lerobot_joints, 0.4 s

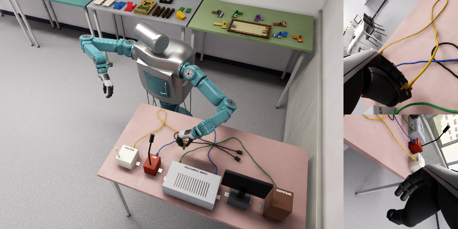R joints 111 72 -80 140 85 -60 -4, 446 -191 133, 32 -11 -94, 34 94 0, 30, tips 15 24 124, 21 69 126, 5 69 125. L joints 48 71 -11 94 105 -92 -62, 490 416 94, 11 3 -99, -26 97 0, 9, tips 15 -36 124, 20 -60 125, 4 -59 125. Torso joints 163. Base. Camera 1163 769 1286, -53 -34 -77, -53 85 -1
{"right_j1.pos": 110.8, "right_j2.pos": 71.9, "right_j3.pos": -80.2, "right_j4.pos": 139.7, "right_j5.pos": 85.1, "right_j6.pos": -60.2, "right_j7.pos": -4.3, "right_grip.pos": 31, "right_thumb_x.pos": 15.5, "right_thumb_y.pos": 24.2, "right_thumb_z.pos": 124.1, "right_index_x.pos": 21.2, "right_index_y.pos": 69.2, "right_index_z.pos": 125.6, "right_middle_x.pos": 4.5, "right_middle_y.pos": 69.2, "right_middle_z.pos": 124.9, "left_j1.pos": 48.4, "left_j2.pos": 70.6, "left_j3.pos": -11.0, "left_j4.pos": 94.1, "left_j5.pos": 105.1, "left_j6.pos": -91.5, "left_j7.pos": -62.3, "left_grip.pos": 9, "left_thumb_x.pos": 14.9, "left_thumb_y.pos": -35.6, "left_thumb_z.pos": 124.0, "left_index_x.pos": 19.8, "left_index_y.pos": -59.5, "left_index_z.pos": 124.9, "left_middle_x.pos": 4.1, "left_middle_y.pos": -59.0, "left_middle_z.pos": 125.2, "t1.pos": 163.2, "forward.pos": 0.0, "left.pos": 0.0, "turn_left.pos": 0.0}

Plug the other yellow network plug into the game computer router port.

{"right_j1.pos": 110.7, "right_j2.pos": 72.1, "right_j3.pos": -80.3, "right_j4.pos": 139.5, "right_j5.pos": 85.2, "right_j6.pos": -60.0, "right_j7.pos": -4.7, "right_grip.pos": 31, "right_thumb_x.pos": 15.8, "right_thumb_y.pos": 24.5, "right_thumb_z.pos": 124.4, "right_index_x.pos": 21.3, "right_index_y.pos": 69.8, "right_index_z.pos": 125.4, "right_middle_x.pos": 4.5, "right_middle_y.pos": 69.2, "right_middle_z.pos": 125.0, "left_j1.pos": 48.7, "left_j2.pos": 70.5, "left_j3.pos": -11.2, "left_j4.pos": 94.2, "left_j5.pos": 105.0, "left_j6.pos": -91.5, "left_j7.pos": -62.0, "left_grip.pos": 0, "left_thumb_x.pos": 16.5, "left_thumb_y.pos": -58.7, "left_thumb_z.pos": 115.0, "left_index_x.pos": 20.1, "left_index_y.pos": -45.5, "left_index_z.pos": 119.4, "left_middle_x.pos": 4.3, "left_middle_y.pos": -50.2, "left_middle_z.pos": 121.3, "t1.pos": 163.2, "forward.pos": 7.2, "left.pos": 86.0, "turn_left.pos": -2.5}
